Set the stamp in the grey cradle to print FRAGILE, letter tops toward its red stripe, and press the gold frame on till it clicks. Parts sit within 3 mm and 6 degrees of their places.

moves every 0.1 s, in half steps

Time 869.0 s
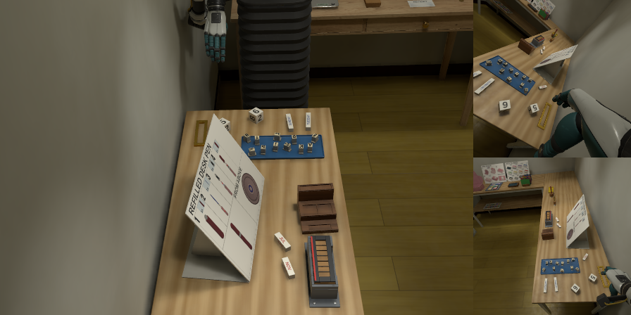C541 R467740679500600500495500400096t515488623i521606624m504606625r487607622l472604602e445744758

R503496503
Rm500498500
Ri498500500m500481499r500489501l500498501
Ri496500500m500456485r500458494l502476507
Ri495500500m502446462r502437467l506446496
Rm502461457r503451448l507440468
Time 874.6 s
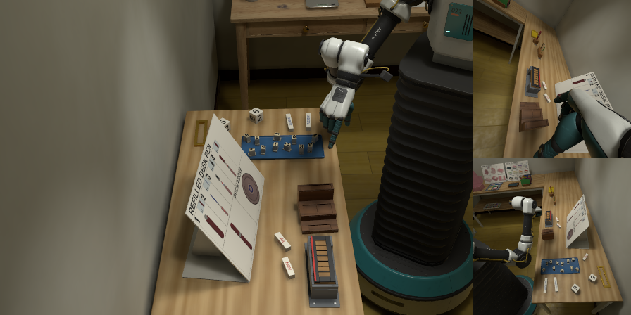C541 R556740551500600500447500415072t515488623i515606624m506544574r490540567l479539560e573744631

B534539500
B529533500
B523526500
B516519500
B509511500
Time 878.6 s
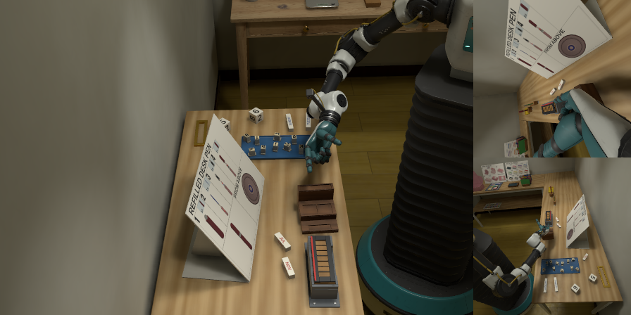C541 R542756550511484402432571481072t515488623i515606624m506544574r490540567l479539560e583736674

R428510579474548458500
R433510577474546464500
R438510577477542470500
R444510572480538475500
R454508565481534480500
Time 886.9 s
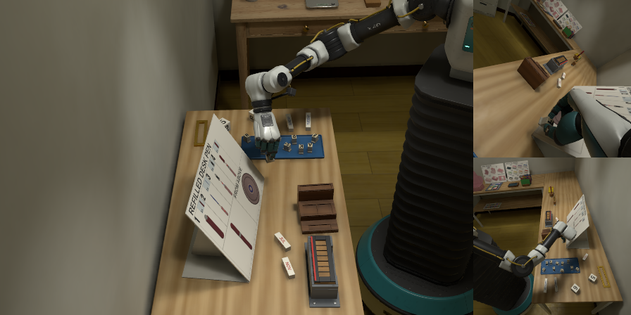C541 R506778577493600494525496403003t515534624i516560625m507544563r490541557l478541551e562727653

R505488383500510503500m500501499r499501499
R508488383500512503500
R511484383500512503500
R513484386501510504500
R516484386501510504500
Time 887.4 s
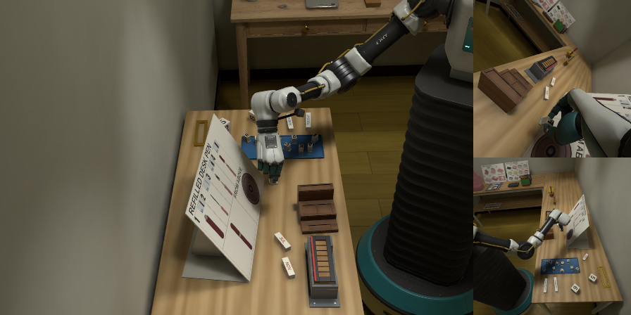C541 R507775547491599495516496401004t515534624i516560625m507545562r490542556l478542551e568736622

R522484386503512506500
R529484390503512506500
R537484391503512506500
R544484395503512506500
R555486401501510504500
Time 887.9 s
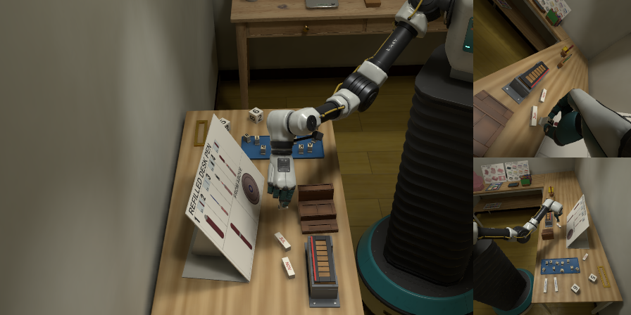C541 R515772519487599498506499400004t515534624i516560625m507545562r490542556l478542551e577733595

R568490409501508504500
R576496423501506504500
R577500439501506504500
R568506452501506504500
R559510464500506503500
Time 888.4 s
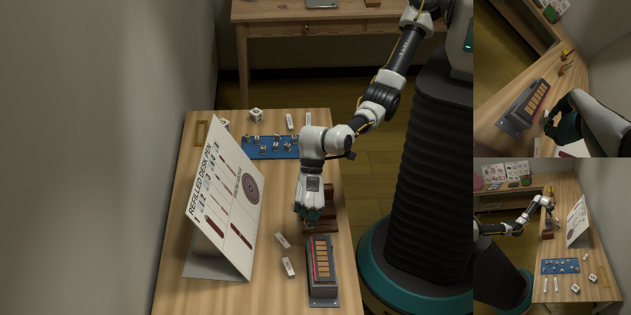C541 R531772500484599500500500400004t515534624i516560625m507545562r490542556l478542551e591733582

R547510475500504503500
R534508484
R521504491
hold
hold
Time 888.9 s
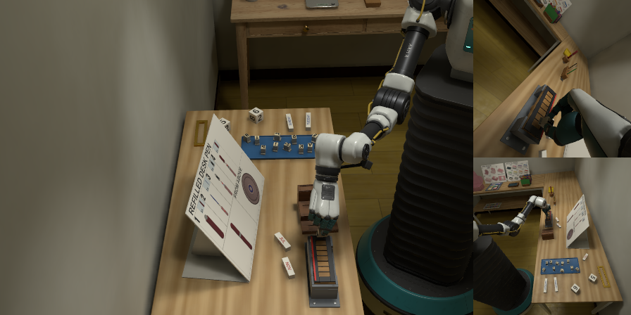C541 R539774496483599501498500400004t515534624i516560625m507545562r490542556l478542551e597735579

hold
hold
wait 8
R501502501497502500500
R500508500494502500500
R501518499494502500500
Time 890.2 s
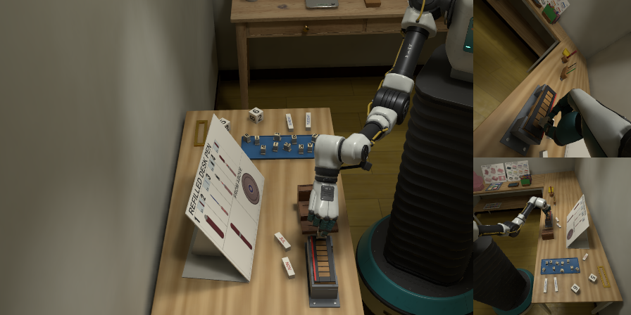C541 R538776496484599498497498400004t515534624i516560625m507545562r490542556l478542551e597736580

R501522499
R503522500
R503516500
R504510502
R504504502
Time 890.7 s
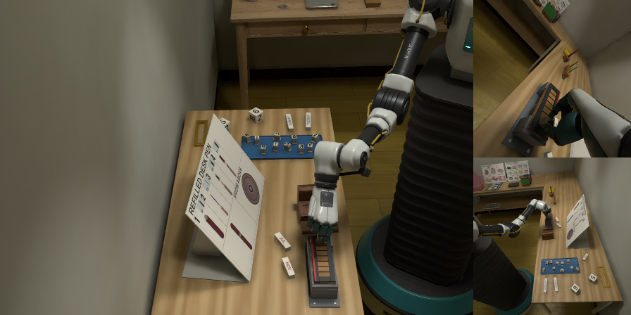C541 R538781496484599498497497400004t515534624i516560625m507545562r490542556l478542551e597736581

R503502500
R503502500
R503502500
R501502501
hold
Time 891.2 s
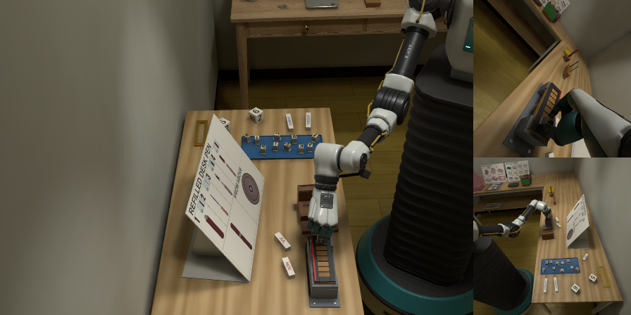C541 R538783496484599498497497400004t515534624i516560625m507545562r490542556l478542551e597736581

R501498501
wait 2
Rt501505499i501494499
Rt500499500i500499500
Rt500498500i500502500
Rt500497500i500504500
hold
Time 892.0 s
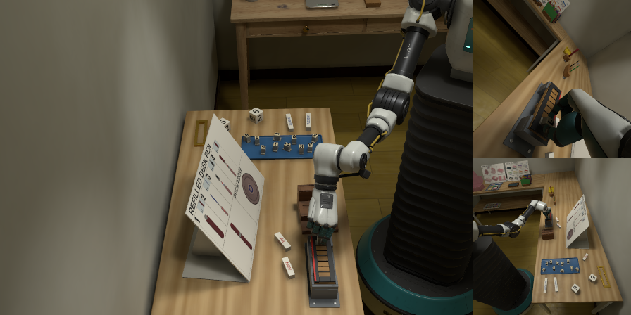C541 R538783496484599498497497400007t515531624i516562626m507545562r490542556l478542551e597736581

Rm500500501r500500501
Rt500499500m500500502r500498503l500499504
Rm500499507r500498506l500499503
R504488502t500499500m500497506l501498505
R503472500m500499507l501499504
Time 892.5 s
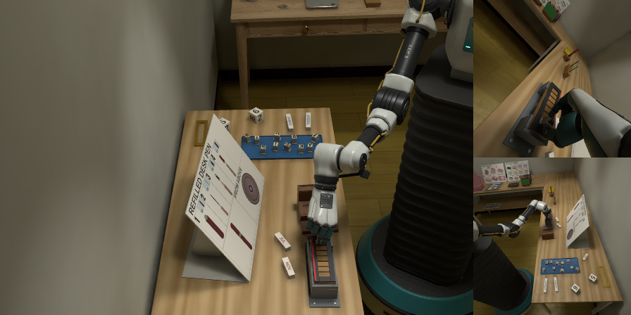C541 R538782496484599498497497400009t515530624i516565626m507543568r490540561l478540555e597737581

R493460507500504500500m500501504r500500502l500500503
R478454518499516499500m500501504r500500502l500500502
R456458538497528497500t500493500i500507499r500500502
R436466558497540497500r500500502
R423474576499546496500m500500501r500500502l501500501
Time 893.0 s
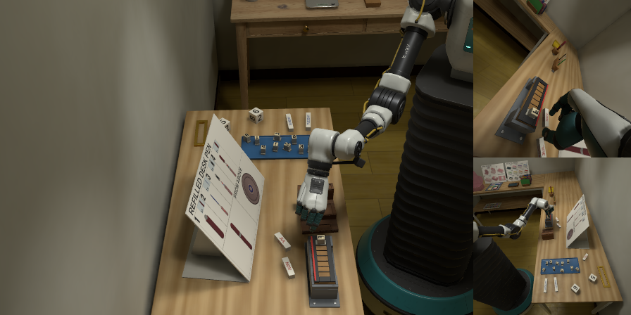C541 R530773503485599499479496402017t515524624i516570625m507544573r490540565l478539559e594738585

R428480584499546496500i499502500
R436484596499548496500
R449488603500548497500
R461490608500548497500
R470492611499548496500
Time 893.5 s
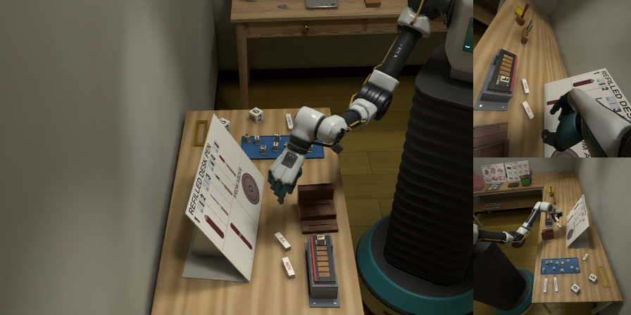C541 R514770527489599503441496419020t515523624i515572625m507544574r490540566l479539559e587744600

R477494613499550496500
R481496614500550497500
R485498616500550497500
R487498617500550497500
R488500618501552499500
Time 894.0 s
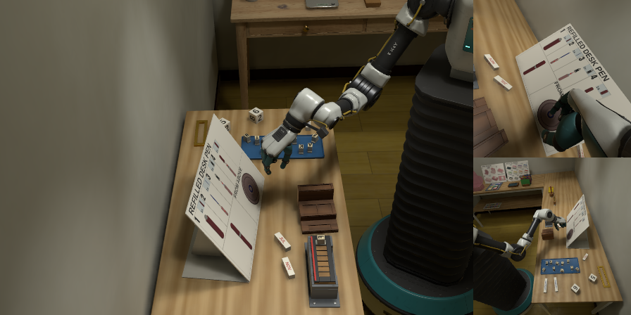C541 R509770556494600505412497452020t515523624i515572625m507544574r490540566l479539559e584749621

R489502617501552499500
R488504616503552497500
R485506616503552497500
R481512614504554499500
R475520611506556500500
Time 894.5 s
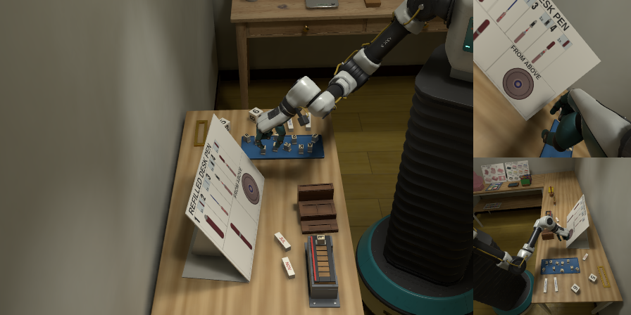C541 R505772586499600508400499495020t515523624i515572625m507544574r490540566l479539559e579746644

R467524608506556500500
R462528605507554499500
R460532604507554499500
R460536601507554499500
R462536594506552500500
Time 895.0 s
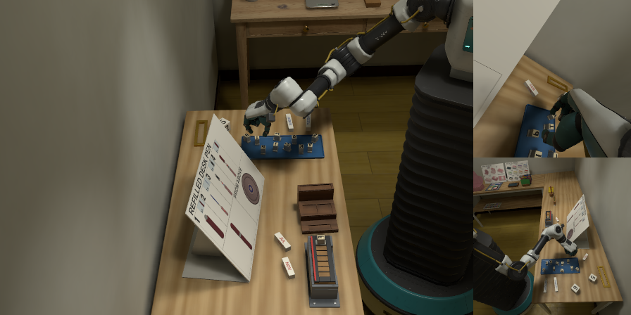C541 R496781613505599513409499542020t515523624i515572625m507544574r490540566l479539559e574739654

R464534581504550499500
R468532568503546497500
R473528553503540497500
R480524540503532497500
R489518527501524499500
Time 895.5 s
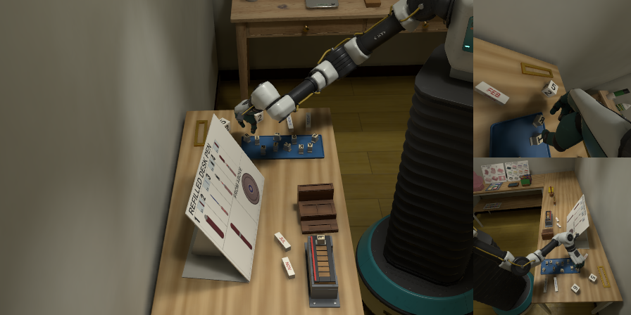C541 R488789629512599512431499573020t515523624i515572625m507544574r490540566l479539559e570737647

R495510515501516499500
hold
R503498500500502500500
hold
R503496500
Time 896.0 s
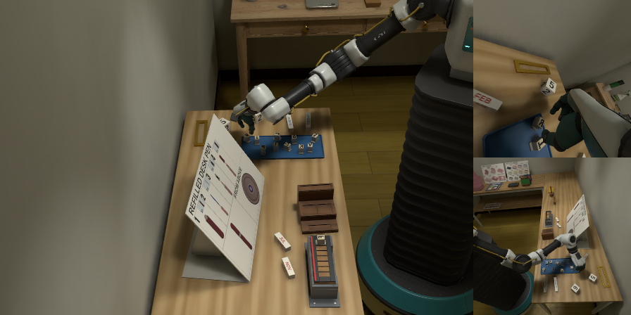C541 R487791631513598511437500578020t515523624i515572625m507544574r490540566l479539559e569737644

hold
hold
R501506499
R502516496
R502526496
R500526497
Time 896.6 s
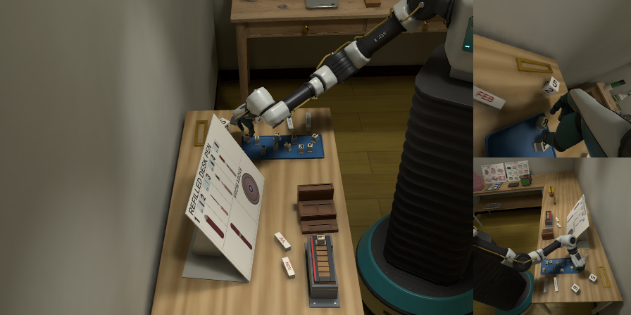C541 R487795631514598511437500577020t515523624i515572625m507544574r490540566l479539559e569738642

R501524499
R503514500t500505500i500496500
R503506500
R503500500i500496500
R503498500t500503500i500496500
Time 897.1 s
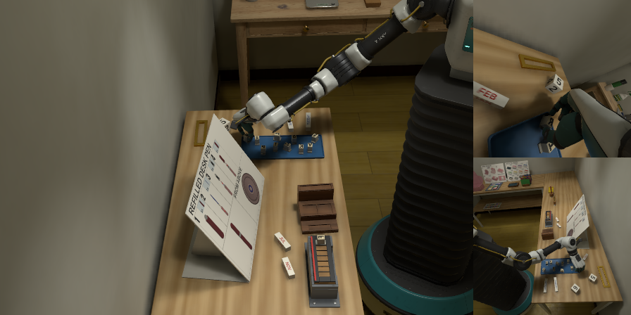C541 R486799631513598511437500577013t515527624i515568625m507544574r490540566l479539559e570739640

Rt500503500i500496500
Rt500503500i500496500
Rt500503500i501496500
Rt500503500i501496500
Rt500499500i500499500
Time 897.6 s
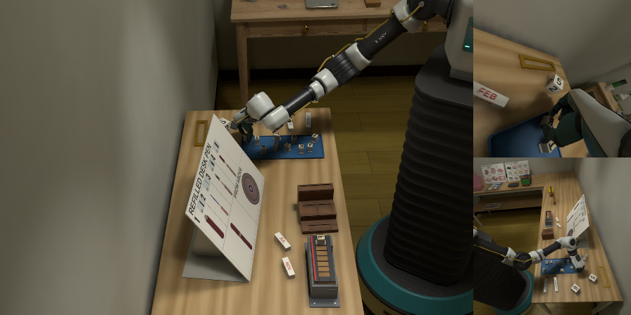C541 R486799631513598511437500577008t515530624i516563626m507544574r490540566l479539559e570739640

Rt500503499i500496499r500500499
R503488500t501508498i501492498m500500497r500500497l500500498
R503474500t501511497i502490497
R498456504497498503500i501491497m500500497r500500497l501500497
R494440508491490505500t500511497i501490497m500500497r500500497
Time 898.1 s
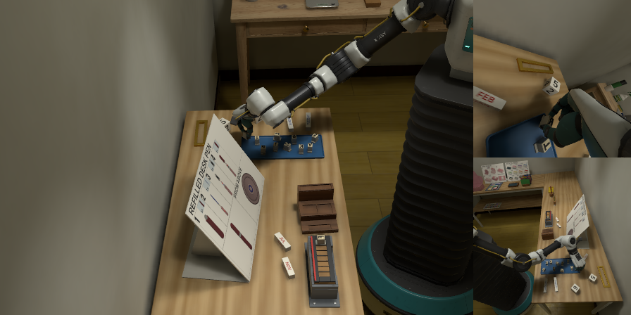C541 R486793631512599510436500577006t516531624i516562625m507544571r490540563l479539557e570738643

R502434493490478507500m500500497l501501498
R520436457490468507500t501511497m500500497r500500497l500500498
R538446423494466505500m500500497l500500498
R545456402498468504500m500500497r500501497l500500498
R548468394499472501500
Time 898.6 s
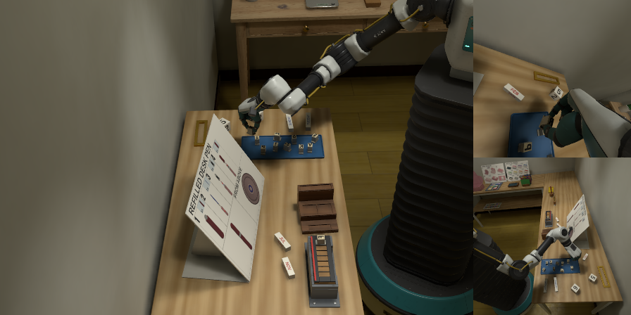C541 R492780616505600507418500558006t515532624i515562625m507544566r490540558l479540553e571737654

R547474392500474500500m500500497r500501498l500501498
R547474395500476500500
R547476395500476500500
R548478397500478500500m499501499r500501499l500501499
R545480402501480499500
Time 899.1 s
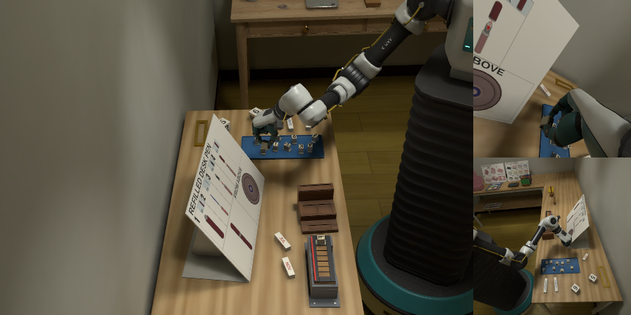C541 R504775590503600508408500540007t515532624i515562625m506545563r490541557l478541551e579747634

R541480412501482499500
R535484423500484500500r499502499
R529488437500488500500
R524490453500490500500
R515490469
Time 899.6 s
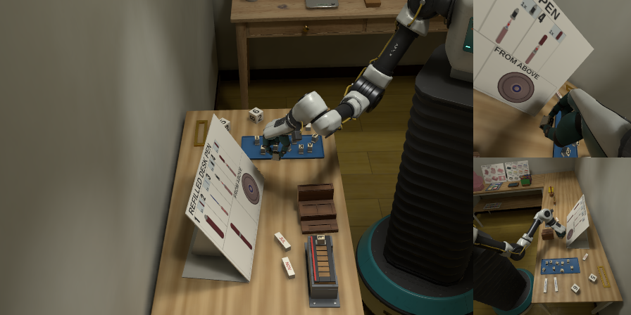C541 R511772573503600509404500528007t515532624i515562625m506545563r489543556l478542551e586750617

R509494486
hold
hold
hold
hold
B503506495
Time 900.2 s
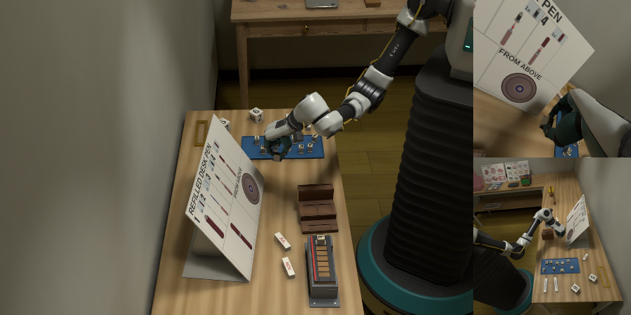C541 R511772572503600509404500528007t515532624i515562625m506545563r489543556l478542551e587750616

B510516485
B517528474
B524538465
B529547458
B533553452
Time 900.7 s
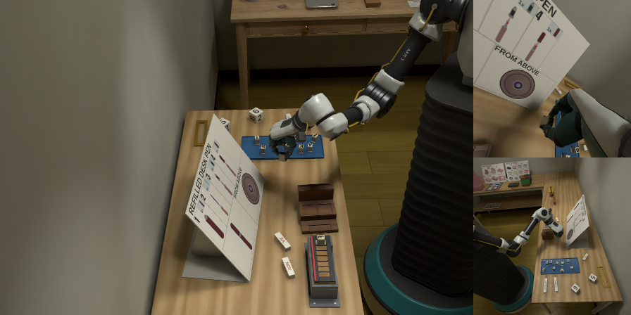C541 R516772572503600508407500537007t515532624i515562625m506545563r489543556l478542551e596750607

B536557448
B537557447
B535555449
B532550453
B527543459
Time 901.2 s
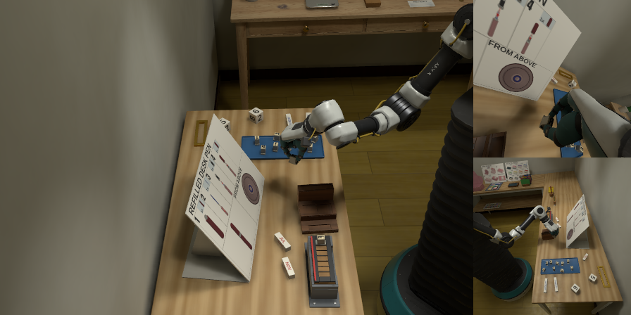C541 R525772568505600508415500553007t515532624i515562625m506545563r489543556l478542551e609750590

B522534468
B515524477
B507512489
hold
hold
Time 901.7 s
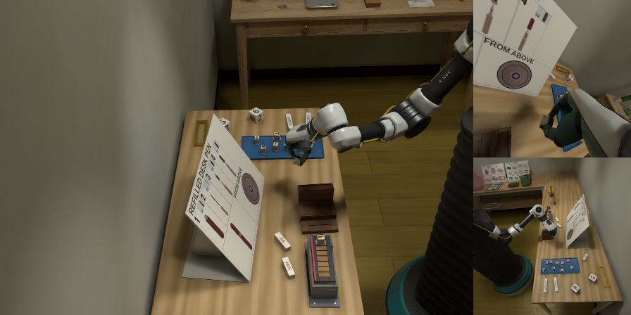C541 R528772567506600508419500559007t515532624i515562625m506545563r489543556l478542551e613750584

hold
hold
hold
hold
hold
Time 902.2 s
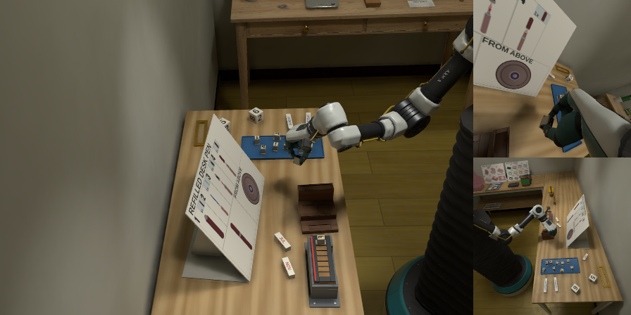C541 R527772568506600508419500559007t515532624i515562625m506545563r489543556l478542551e613750583

hold
R505494487503492500500
R507490466503484500500
R510488441503478500500
R512486423501478499500
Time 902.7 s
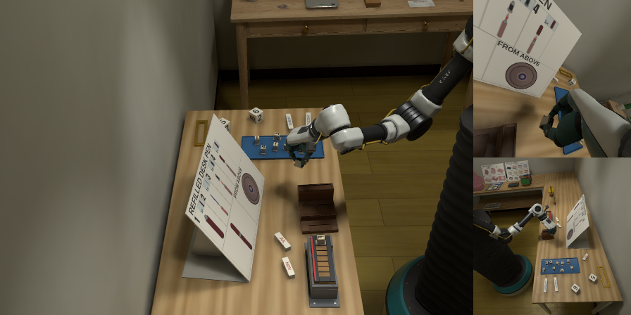C541 R528771562505599509414499552007t515532624i515562625m506545563r489543556l478542551e615750579

R516488403501478499500
R515488390501478499500
R516490380500476500500
R516490380500476500500
R518492382503478500500
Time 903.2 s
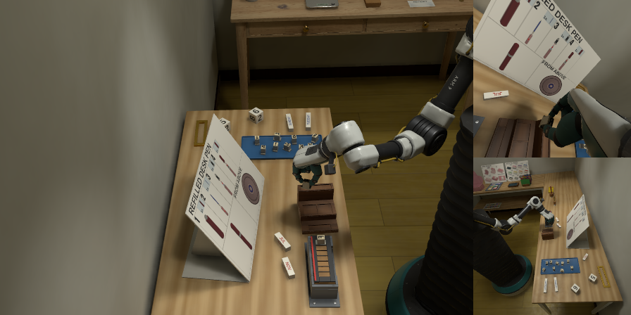C541 R531769535504599512406500533007t515532624i515562625m506545563r489543556l478542551e619748557

R519492383503478500500
R520496382503478500500
R520500385500478500500
R519508394501478501500
R517514407503480500500
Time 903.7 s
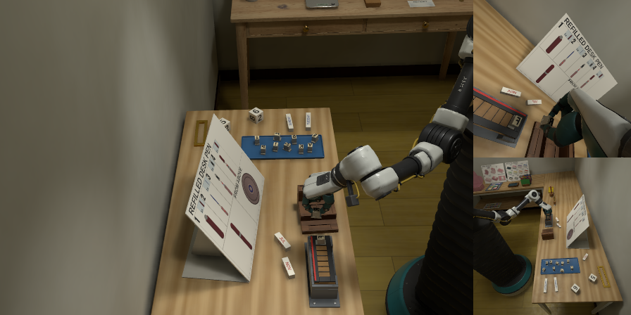C541 R535769506502599515401500515007t515532624i515562625m506545563r489543556l478542551e623740539

R516520424503482500500
R513520441500486500500
R510518461500488500500t503510497
R505512473500492500500
hold
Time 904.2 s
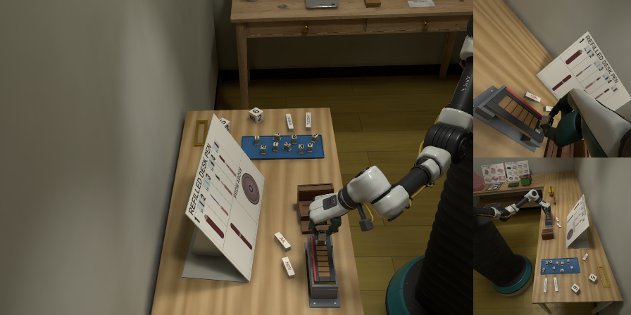C541 R538775492501599517400500503007t517532624i515562625m506545563r489543556l478542551e624735533

R504500496500498500500
Rt500510498
hold
hold
hold
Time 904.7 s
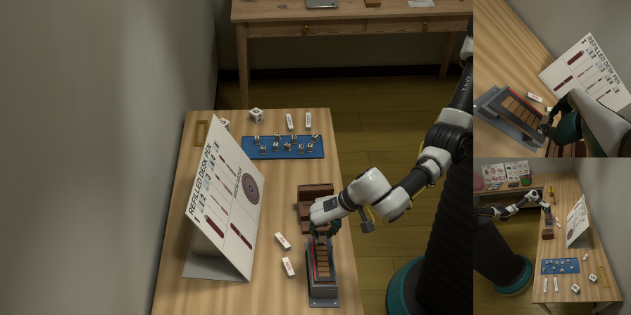C541 R538775491501599517400500502007t517532624i515562625m506545563r489543556l478542551e624735533

R503502497503494503500
R503508497507488504500
R504518499506490503500t499510497i502489497
R503522500
R503522500
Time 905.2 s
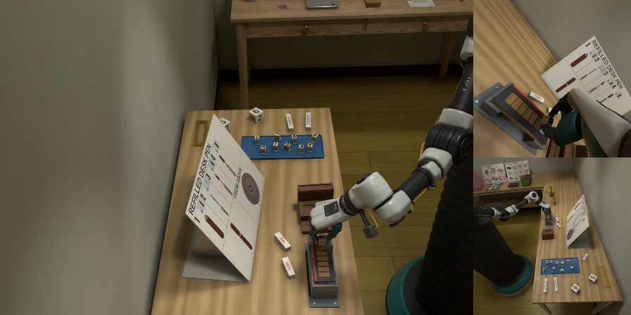C541 R538779491498598520400499496007t516532624i516562625m506545563r489543556l478542551e625736534

R503516500
R503510500
R501506501
R501502499
R503502500
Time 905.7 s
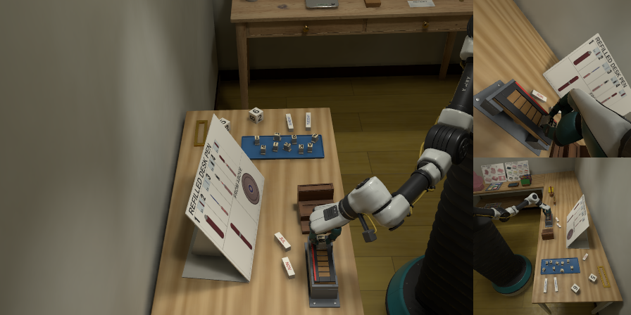C541 R538782491498598520400498496007t515532624i516562625m506545563r489543556l478542551e625736534

R503504500
R503504500
R503504500
hold
hold
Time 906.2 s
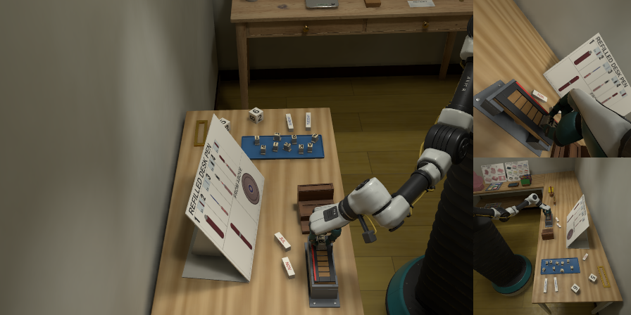C541 R538783491497598520400498496006t515532624i516562626m506545563r489543556l478542551e625736534

R503494500
R501486499
R501484499
R501484499
hold
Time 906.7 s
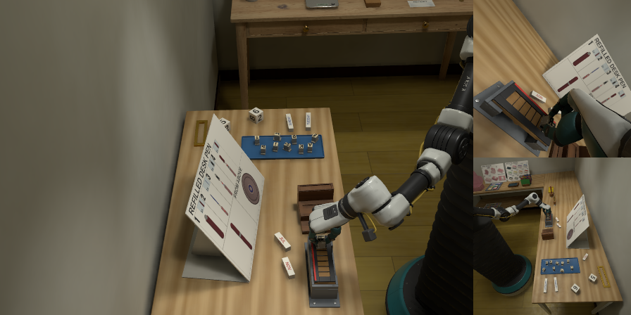C541 R537781491498598520400499496007t515532624i516562626m506545563r489543556l478542551e625736534

hold
R503494500
Rt502510497
hold
hold
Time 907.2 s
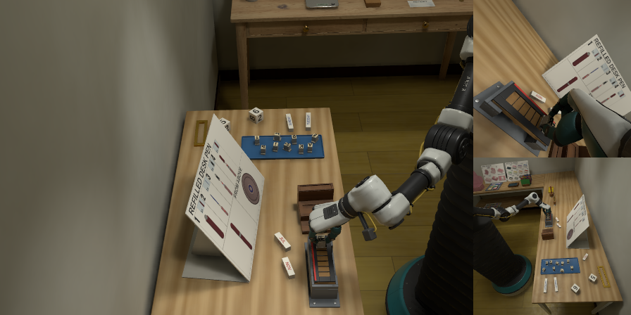C541 R537780491498598520400498496007t516532624i516562626m506545563r489543556l478542551e625736534

R506500500500506503500
R506502500500514506500
R506504500
R503502500
R503502500
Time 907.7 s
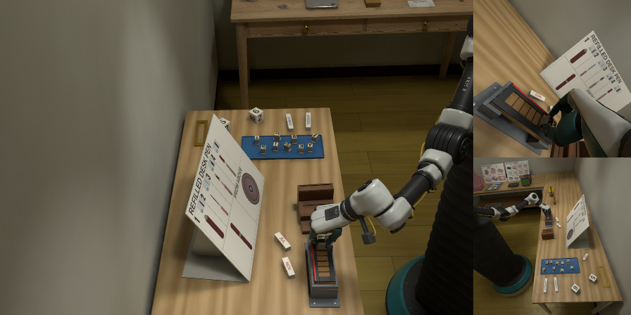C541 R538782491497598520400496502007t516532624i516562626m506545563r489543556l478542551e625736534

R501504501
R503504500
R503504500
hold
hold
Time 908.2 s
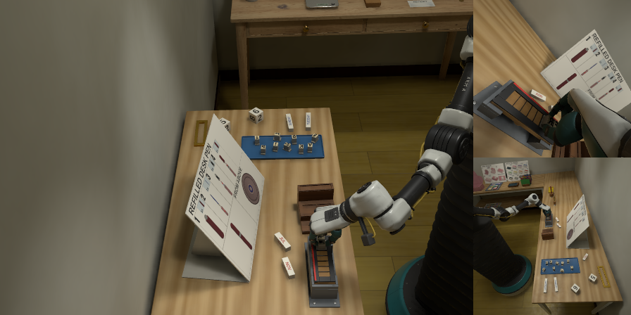C541 R538783491497598520400496502006t516532624i516562626m506545563r489543556l478542551e625736534

hold
Rt500505499i500494499
Rt499500500i500499500
Rt500498500i500502500
Rt500496500i500504500
hold
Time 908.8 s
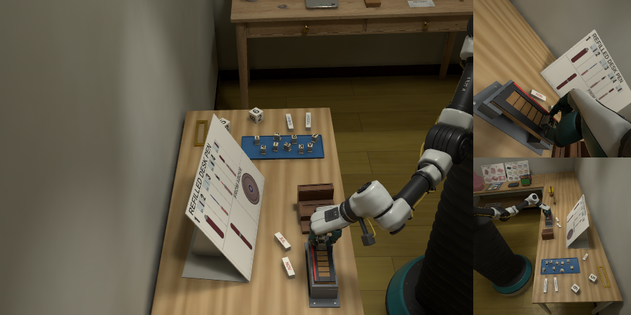C541 R538783491497598520400496502010t516530624i516565626m506545563r489543556l478542551e625736534

Rm500500501r500499501l500500501
Rm500498504r500498504l501498503
Ri500500499m500497505r500499503l500499503
R503488500m500500505r500499506l501498505
R501474499m500500504l500500503
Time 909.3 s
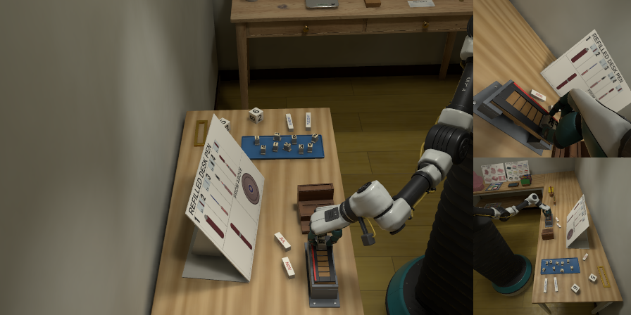C541 R538783491497598520400496502012t516528624i515567625m506543568r490541560l478540555e625736534

R497460506499494499500t499499500m500500503r500500504l500500503
R491450517499480496500m500500502r500500502l500500502
R479450542499464493500t500497500i500502500m500500502r500500502
R467454567499448490500t500497500m500500502
R458468589499440490500m500500502l501500501
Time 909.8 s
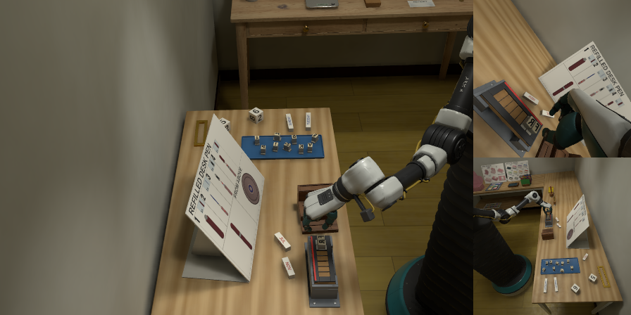C541 R534773498497598518402501480016t515525624i516569625m506543572r490541565l478540558e623740540

R455480601499436490500m500500502r500499501
R459490605500438492500m500501502
R460498609500440494500
R467504611500442494500l500499500
R470508611499444493500
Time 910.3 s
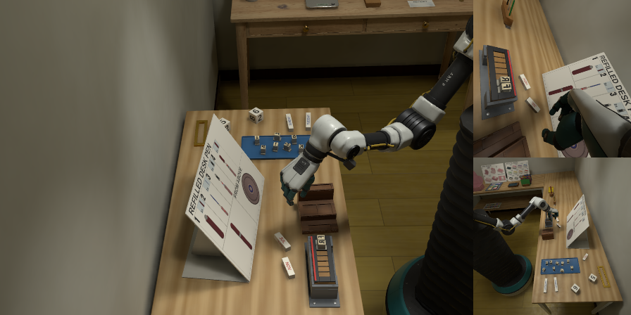C541 R522771525494599516426507433017t515524624i516569625m506543574r490540566l479539559e610745567

R477508613499446493500
R481512614500446494500
R488512616500446494500
R497514616497448494500
R506516618497448494500
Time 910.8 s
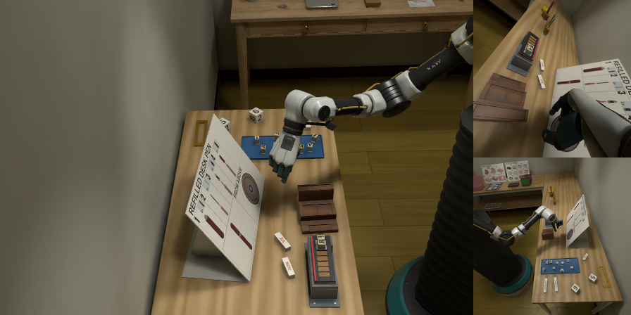C541 R517775554492599513465510407017t515524624i516569625m506543574r490540566l478539559e600739599

R516518616497450494500
R526518615497450494500
R533518611496450496500
R541516610496448496500
R546516610494450497500
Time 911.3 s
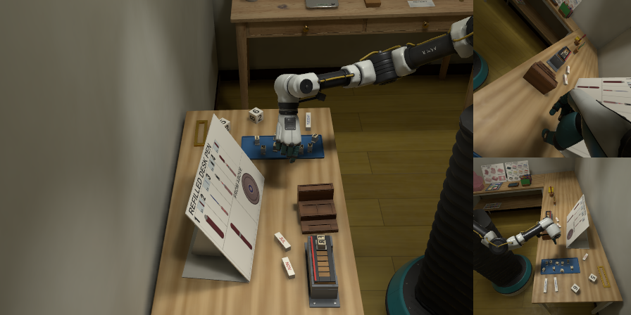C541 R523780582491599507510508401017t515524624i516569625m506543574r490540566l478539559e599727622

R549516608494450497500
R552518608496450498500
R555518602493450498500
R558518602493452498500
R557516595493454501500
